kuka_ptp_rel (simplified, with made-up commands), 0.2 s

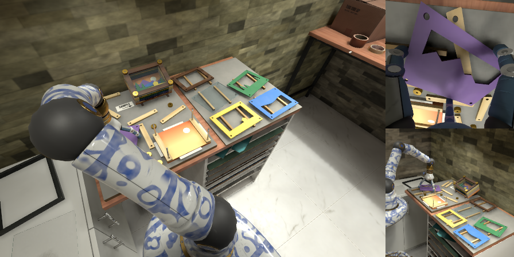R joints -40 41 -45 97 32 61 18, 519 68 36, -9 0 -100, 83 -56 -7, 142, tips 0 -88 143, 80 45 140, -79 45 141. Torso joints 543. Base. Camera 0 103 663, 50 -40 -77, -63 -78 0

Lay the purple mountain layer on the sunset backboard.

PTP_REL {A1 -0.32, A2 -1.20, A3 -0.58, A4 -0.47, A5 -1.02, A6 1.39, A7 0.60}
